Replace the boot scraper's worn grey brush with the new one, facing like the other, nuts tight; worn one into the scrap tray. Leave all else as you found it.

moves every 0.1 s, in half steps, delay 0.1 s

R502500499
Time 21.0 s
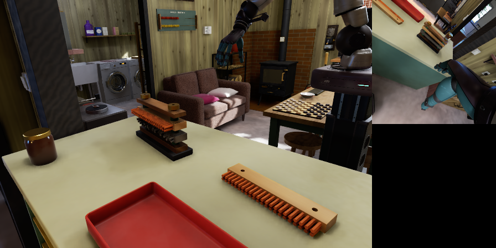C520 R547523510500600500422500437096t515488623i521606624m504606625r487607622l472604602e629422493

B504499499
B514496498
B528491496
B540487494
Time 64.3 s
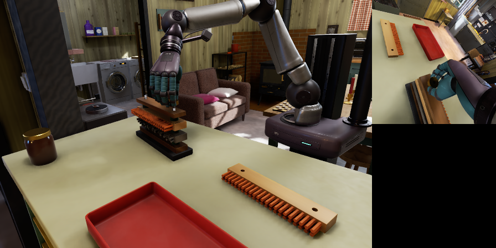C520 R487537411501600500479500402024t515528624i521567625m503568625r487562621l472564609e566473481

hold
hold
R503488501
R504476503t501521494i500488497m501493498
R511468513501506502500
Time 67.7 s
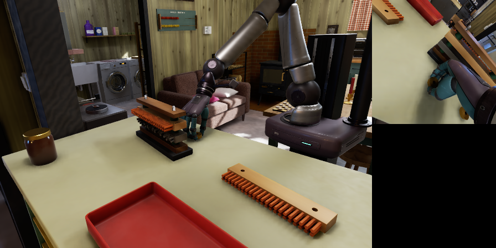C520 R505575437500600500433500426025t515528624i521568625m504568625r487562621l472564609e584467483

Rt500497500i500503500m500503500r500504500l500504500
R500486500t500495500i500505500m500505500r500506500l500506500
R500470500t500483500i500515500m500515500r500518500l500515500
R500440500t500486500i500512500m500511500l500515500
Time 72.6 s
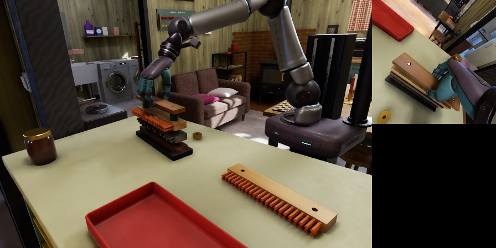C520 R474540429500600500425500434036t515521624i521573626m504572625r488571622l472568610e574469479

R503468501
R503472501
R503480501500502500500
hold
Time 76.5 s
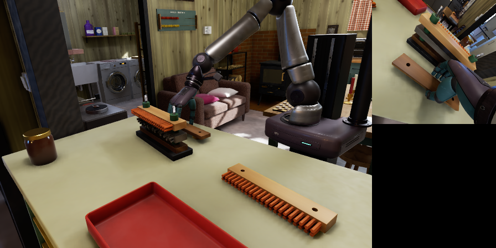C520 R493569452500600500425500433054t516513625i521582626m504580625r487580622l472580610e583468487

R502410495l500503499
R499386485
R499374474500502500500
R495374458
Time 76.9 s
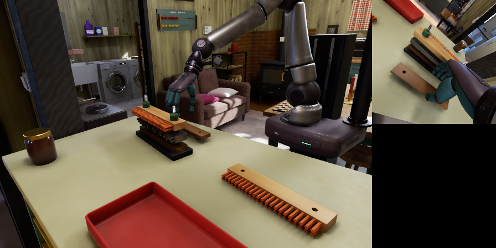C520 R493552450499600500425500434054t515512625i521582626m504581625r487582622l472583609e592464479

R493382439499504498500
R490402414499506498500
R485424394500508500500
R484454379500510500500
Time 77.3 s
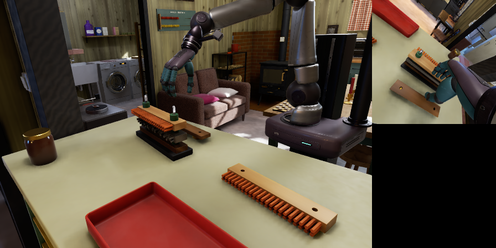C520 R491534437500600500423500436054t515512625i521582626m504581625r487582622l472583609e595463473

R482480374500510500500
R484508379500508500500
R486530396498508501500
R491550429e449510500
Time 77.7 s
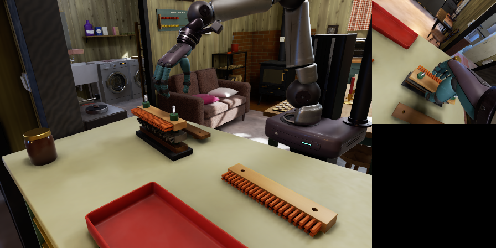C520 R488534416500600500420501440054t515512625i521582626m504581625r487582622l472583609e586465472

R495564462e459510502
R500562487e471508505
R503552496
R503536501
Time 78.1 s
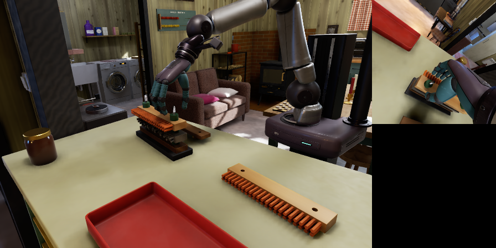C520 R487544411500600500419500441054t515512625i521582626m504581625r487582622l472583609e580466473

R501524502
hold
hold
hold
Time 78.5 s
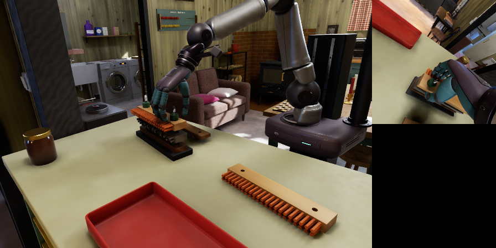C520 R487547411500600500419500441054t515512625i521582626m504581625r487582622l472583609e579467473

hold
Rt500512500i500488500m500488500r500488500l500487500
hold
Rt500512500i500487500m500488500r500487499l501487500
Rt500511500m500492500
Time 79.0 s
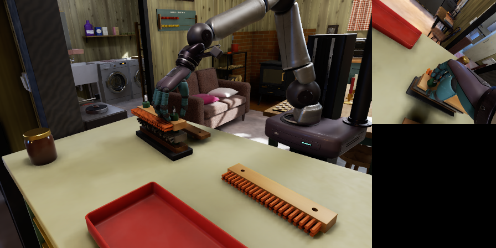C520 R487547411500600500419500441031t516523625i521570626m504569625r487570622l472570609e579467473

Rt499509500i500493500r500494500l500495500
Rt499504500i500495500m500495500r500495500l500496500
Rt500501499i500497499m500499499r500493500l500494500
Rt501506498i500496498m500499499
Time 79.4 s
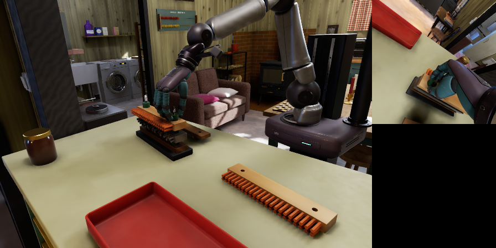C520 R487547411500600500419500441020t515529625i521564626m504564625r487562622l472564609e579467473

Rt502512496i500495498m500498499
Rt502512496i499494498
R503496501m500497499
R501490502t501511497i499493498m500496498r500499500l500499500
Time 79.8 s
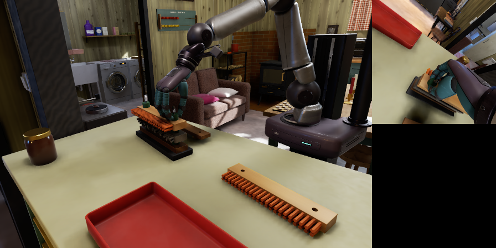C520 R487547411500600500419500441018t516531623i521564625m504564625r487559621l472561609e579467473

R501478502
R501462502m501496499
R501446502m501497499
R501432502
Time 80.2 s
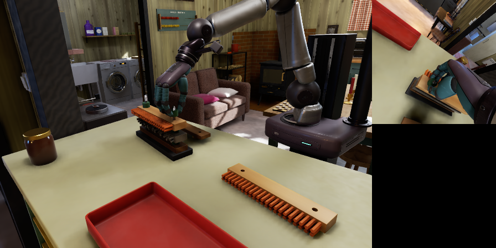C520 R487542411500600500419500441017t515531624i521564625m504563625r487558621l472560609e581466472

R504426498
R510430493
R523446474
R540462450
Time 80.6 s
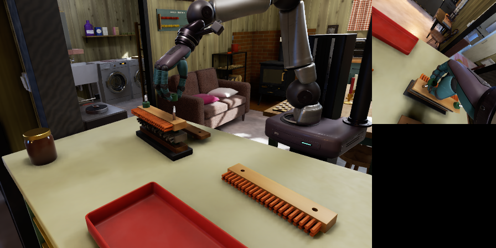C520 R488531409500600500419500441017t515531624i521564625m504564625r487558621l472560609e585465471

R555490429
R561520420
R558554426
R548586439
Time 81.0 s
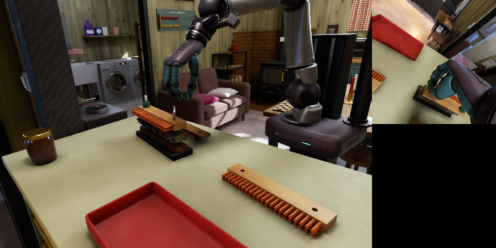C520 R497532396500600500419500441017t515531624i521564625m504564625r487558621l472560609e587464468

R537610456
R527624467500500500500i500492498m500495498
R518628478e448514483
R514630487
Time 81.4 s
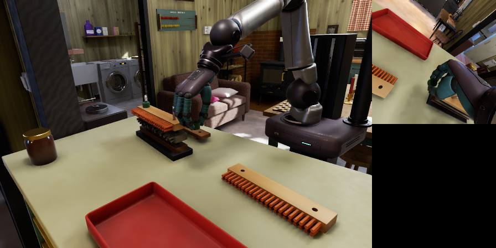C520 R502552390500600500419500441017t515531624i521564625m504563625r487558621l472560609e581466465

R510620493
R507604497
R504578500
R503552501
